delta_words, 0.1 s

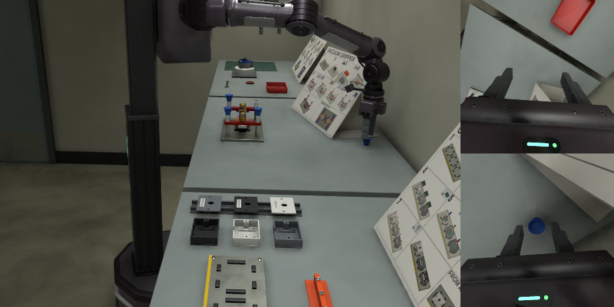R 479 498 1514, -1 100 0, 57 0 82, 46. L 184 234 2148, 1 100 -1, 92 -1 40, 80. Base. Camera 1390, 1 36 93, 100 -2 0

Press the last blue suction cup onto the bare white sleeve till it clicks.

R down 18 tipaway 0 close 3 L right 0 B500500500
